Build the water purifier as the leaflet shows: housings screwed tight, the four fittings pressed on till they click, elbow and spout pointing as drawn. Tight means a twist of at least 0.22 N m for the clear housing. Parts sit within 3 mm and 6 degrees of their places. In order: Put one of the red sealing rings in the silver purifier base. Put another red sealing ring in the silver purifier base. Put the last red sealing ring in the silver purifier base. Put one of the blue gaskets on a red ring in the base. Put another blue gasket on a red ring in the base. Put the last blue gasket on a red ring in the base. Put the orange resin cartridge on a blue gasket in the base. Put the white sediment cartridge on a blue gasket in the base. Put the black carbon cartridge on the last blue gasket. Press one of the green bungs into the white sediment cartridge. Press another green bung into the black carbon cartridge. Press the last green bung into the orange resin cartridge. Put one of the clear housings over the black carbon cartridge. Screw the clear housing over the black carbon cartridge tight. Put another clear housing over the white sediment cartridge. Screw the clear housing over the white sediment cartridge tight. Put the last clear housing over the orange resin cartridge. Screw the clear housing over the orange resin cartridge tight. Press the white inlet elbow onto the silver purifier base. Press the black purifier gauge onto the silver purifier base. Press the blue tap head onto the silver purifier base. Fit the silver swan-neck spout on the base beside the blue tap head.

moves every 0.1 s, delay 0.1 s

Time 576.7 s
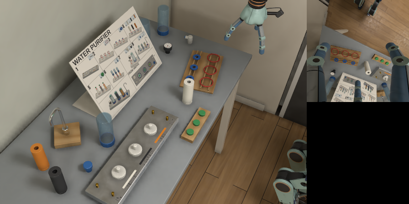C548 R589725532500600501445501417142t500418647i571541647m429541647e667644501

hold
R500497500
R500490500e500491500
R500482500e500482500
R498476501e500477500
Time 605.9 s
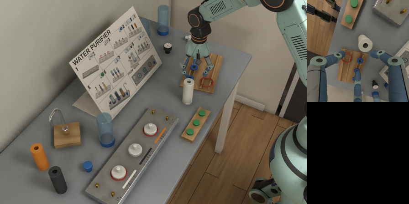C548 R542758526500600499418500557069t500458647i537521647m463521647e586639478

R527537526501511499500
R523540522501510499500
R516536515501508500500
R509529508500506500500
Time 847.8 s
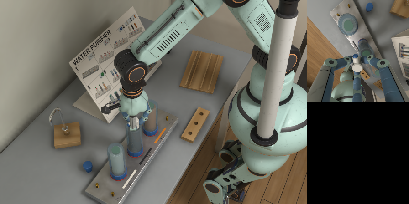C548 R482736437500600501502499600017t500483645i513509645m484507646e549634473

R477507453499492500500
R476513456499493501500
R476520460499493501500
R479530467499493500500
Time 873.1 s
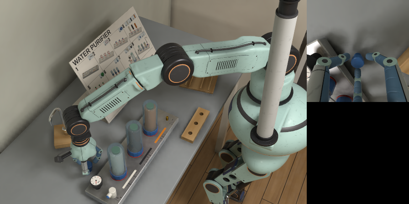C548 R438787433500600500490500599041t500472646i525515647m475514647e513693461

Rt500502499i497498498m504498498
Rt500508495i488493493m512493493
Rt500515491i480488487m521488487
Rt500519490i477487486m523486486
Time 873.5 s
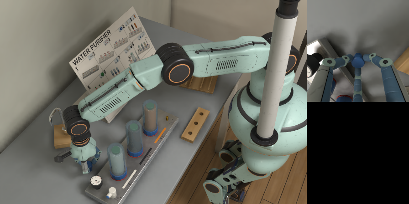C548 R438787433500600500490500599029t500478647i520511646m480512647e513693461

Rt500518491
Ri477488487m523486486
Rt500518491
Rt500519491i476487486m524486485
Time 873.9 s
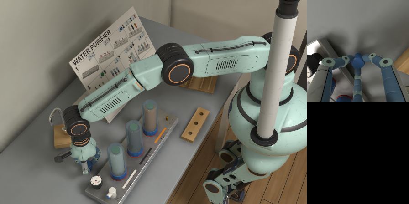C548 R438787433500600500490500599027t500479645i519511646m481511646e513693461

R501493502500498500500
R503479505500494500500
R508467512500489500500
R514460521500483500500
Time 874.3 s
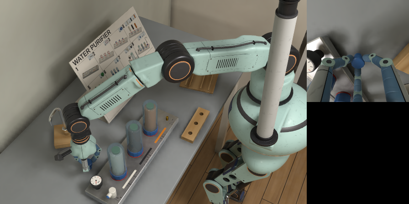C548 R439783434500600500486500599027t500479645i519511646m481511646e514689462

R519459528500478500500
R521461531500476500500
R523464533500475499500
R525465534500474499500
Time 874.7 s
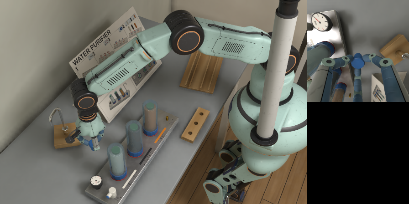C548 R446766445499600500457500590027t500479645i519511646m481511646e520666470

R527467533500473499500
R530469534501471499500
R532472534501471499500
R534474534500471499500
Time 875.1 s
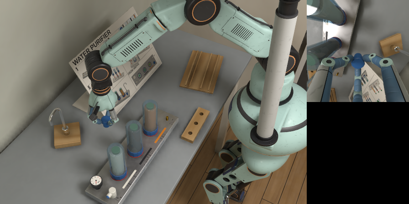C548 R458752460499600500424500565027t500479645i519511646m481511646e531648479

R536477533500471499500
R539480532500470499500
R542484531501470499500
R543487529501471499500
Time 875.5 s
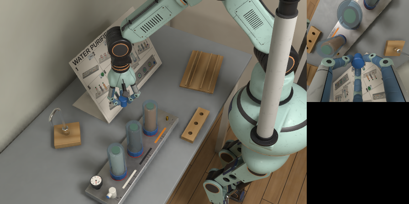C548 R474742474499600499404500526027t500479645i519511646m481511646e546633488

R545493524500472499500
R547501519500473499500
R546512511501474499500
R542525502501475499500
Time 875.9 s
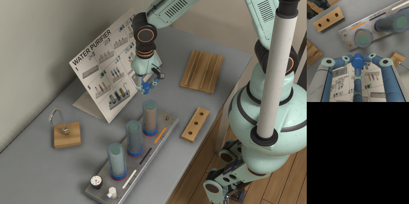C548 R494739485499600499401499484027t500479645i519511646m481511646e562624493

R534536498500476499500
R524545498500477500500
R514545499500481500500
R507538499500486500500
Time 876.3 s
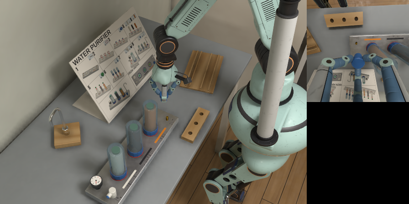C548 R509754485500600500414500449027t500479645i519511646m481511646e562624493

R503524499500491500500
R501510500
R501502500
hold
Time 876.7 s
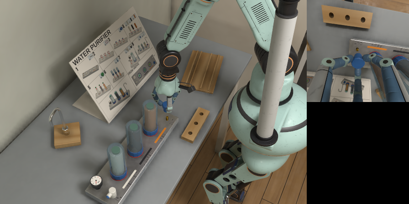C548 R511766485500600500423500437027t500479645i519511646m481511646e554628492

hold
hold
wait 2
R501509500
R503518501
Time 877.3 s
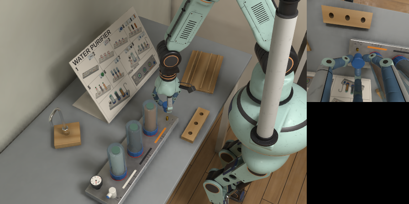C548 R511765485500600500422500437027t500479645i519511646m481511646e554628492

R502521501501500500500
R501519500
R500515500
R500509500
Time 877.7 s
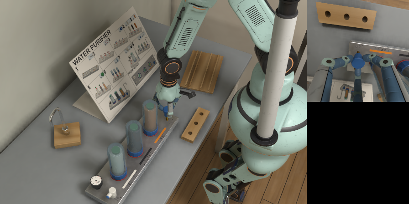C548 R512774485500600500422500437027t500479645i519511646m481511646e547633492

R500506500
R500505500
R500503500i475488486m524485485
hold
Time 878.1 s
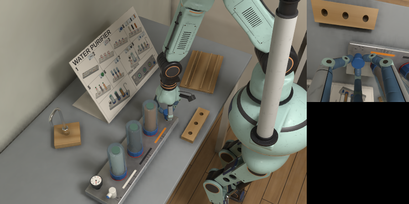C548 R512777485500600500422500437027t500479645i519511646m481511646e544635491

R500501500
hold
R500502500
R500505500
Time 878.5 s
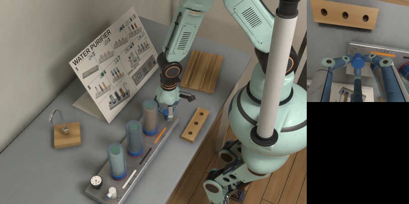C548 R512777485500600500422500437027t500479645i519511645m481511646e544635491

R500508500
R500510500
R500510500
R500511500
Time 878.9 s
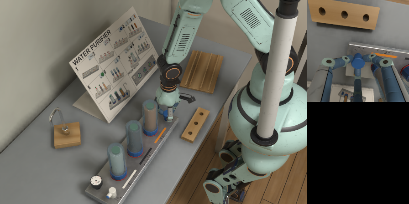C548 R512779485500600500422500437027t500479645i519511645m481511646e542636491

R500512500
R500510500i476486486m525486486
hold
hold
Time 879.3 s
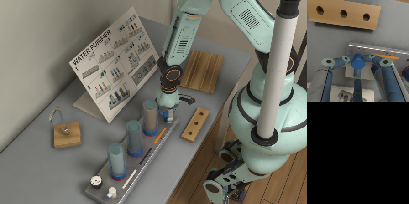C548 R512781485499600500422500437027t500479645i518511645m480511645e541637491

R500506501
R500502501
R500499500
R500497500
hold
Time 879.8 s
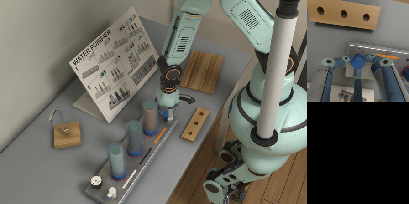C548 R512780485500600500422500437027t500479645i519511645m480511646e542637491

hold
R500499500t500515493i481489489m519489489
R500501500t500505498i493496497m507496497
Rt500499500i501501500m499500500
Rt500497500i503502500m497501500
Rt500495500i504502500m496502500
Rt500492500i506503500m494504500
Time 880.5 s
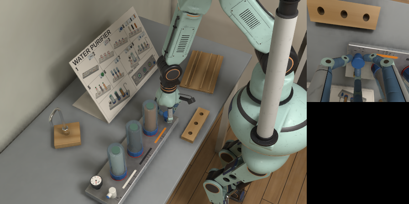C548 R512780485500600500422500437032t500477646i521512646m479512646e542637491

Rt500494501i505503501
hold
hold
R500489500
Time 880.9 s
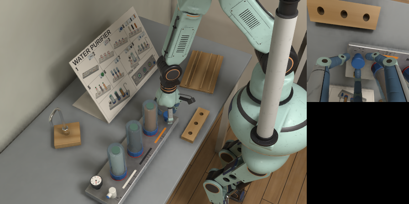C548 R512780485500600500422500437045t500470646i526515646m473515646e541637491

R500475500500501500500
R500462501500509500500
R499453502500518499500
R497448504500524499500
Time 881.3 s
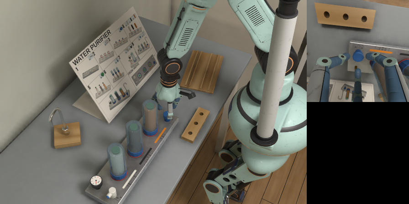C548 R512771485500600501419500441046t500469647i526515647m473516646e550631492

R496448507500527500500
R492450513500528500500
R488455520500529499500
R481466529500530499500
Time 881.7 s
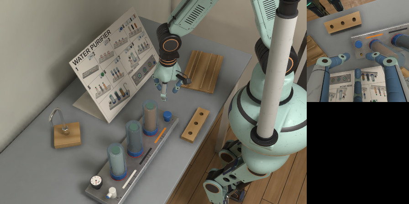C548 R510748488499600501403499476046t500469647i527515647m473516646e568622494

R474478536500531500500
R464486533500531500500
R456489524500529499500
R451490510501528499500
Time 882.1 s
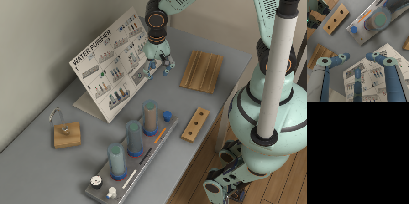C548 R499736502500600500403500522046t500469647i527515647m473516646e567622498

R451491498501525500500
R458492493501520501500
R468495494500514501500
R483497496500507501500
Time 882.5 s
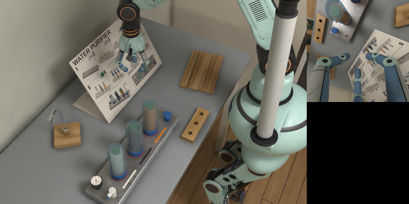C548 R478732503501600500417501556046t500469647i527515647m473516646e554629498

hold
hold
R500500500
hold
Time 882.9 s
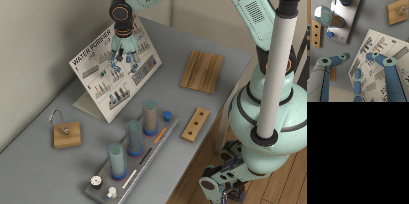C548 R474731502500600500421500562046t500469647i527515647m473516646e551631498

B500503500
B499508500
B499514500
B498520500
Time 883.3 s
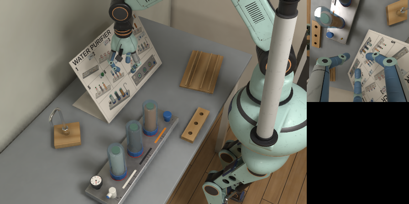C548 R473731501500600500421500561046t500469647i527515647m473516646e550631497

B498525500
B497528500
B497531500
B497533500
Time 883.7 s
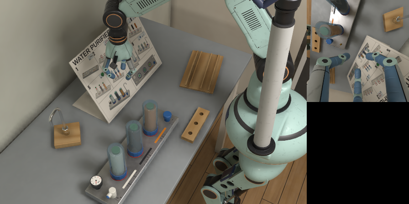C548 R469731491500600500421500561046t500469647i527515647m473516646e546631487

B497535500
B496536500
B496535500
B497533500
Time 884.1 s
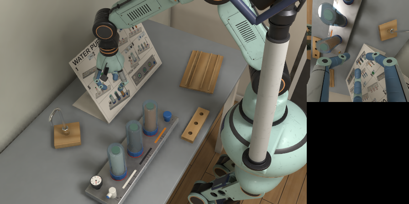C548 R463731477500600500421500561046t500469647i527515647m473516646e540631473

B497530501
B498527501
B498523500
B498518500
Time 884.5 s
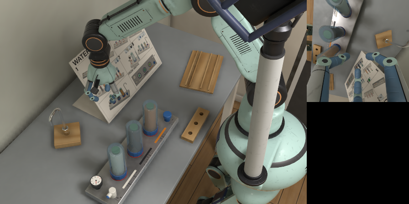C548 R457731464500600500421500561046t500469647i527515647m473516646e534631461

B499513500
B499507500
hold
hold
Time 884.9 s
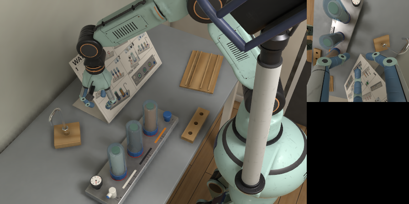C548 R455731459500600500421500561046t500469647i527515647m473516646e532631455

hold
hold
hold
R486500503500505500500
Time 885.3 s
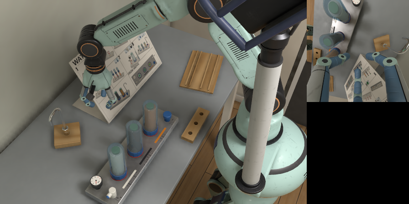C548 R455731459500600500421500561046t500469647i527515647m473516646e532631455

R470501508500510500500
R459502511500514500500
R456502511500517500500
R457501510500518500500
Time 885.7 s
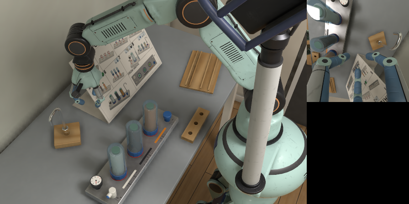C548 R444731462500600500430500571046t500469647i527515647m473516646e523637456

R457502511500519501500
R456504511500519501500
R457508511500518501500
R467515508500514501500
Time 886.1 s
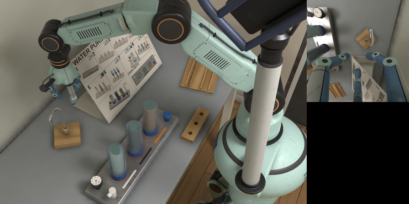C548 R425732467501600500453501588046t500469647i527515647m473516646e508652458

R478518505501510501500
R489512503501506501500
hold
R500500500
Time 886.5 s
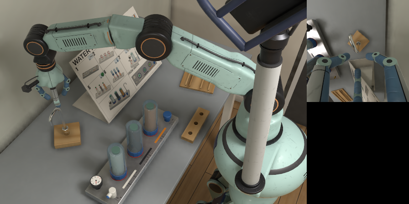C548 R414738469500600500468500595046t500469647i527515647m473516646e499667459

hold
hold
hold
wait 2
R500509499t500505500i496497500m503498500
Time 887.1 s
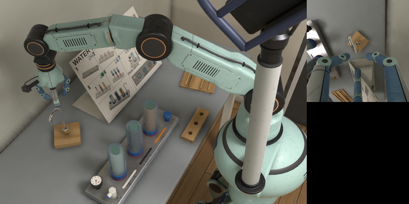C548 R414738469500600500468500595046t500469647i527515647m473516646e500666459

R501519498499500499500
R501525498i496498500m503498501
R500526500500500500500t500502500m503498501
R500525501t500503499i497498499m502499499
